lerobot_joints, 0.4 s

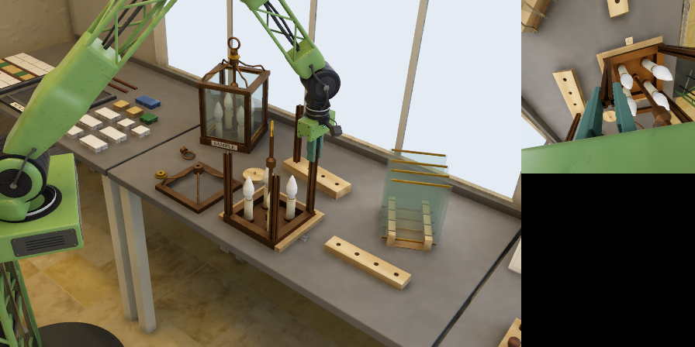R joints 5 38 107 0 36 54, 823 -67 208, 1 0 -100, -85 -52 0, 18. Torso joints 678. Base. Camera 258 -1290 1029, 27 80 -54, 95 -31 2
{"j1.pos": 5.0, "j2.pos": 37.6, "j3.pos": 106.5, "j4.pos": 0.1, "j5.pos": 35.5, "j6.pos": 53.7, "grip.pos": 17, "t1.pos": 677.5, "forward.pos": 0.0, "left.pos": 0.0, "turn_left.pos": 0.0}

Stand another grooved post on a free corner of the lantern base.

{"j1.pos": 5.0, "j2.pos": 37.7, "j3.pos": 106.6, "j4.pos": 0.1, "j5.pos": 35.4, "j6.pos": 53.7, "grip.pos": 29, "t1.pos": 677.6, "forward.pos": -0.1, "left.pos": 0.2, "turn_left.pos": 0.0}
